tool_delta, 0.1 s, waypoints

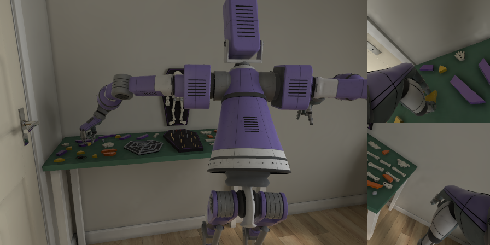R 656 308 1280, 0 100 0, -14 0 99, 72, tips 15 -12 123, 15 106 124, 6 44 74, -10 40 66. L -501 428 1230, 0 100 0, 79 0 62, 7, tips 15 -30 124, 15 -62 126, 7 -44 65, -10 -41 57. Base. Camera 469, 0 25 97, 100 -1 0

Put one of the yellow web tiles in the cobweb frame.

R500500499500500500499t500500500i501500500m500500500r500500500 L500500498500500500493t501486496i502514496m500500498r500500500 B500500500
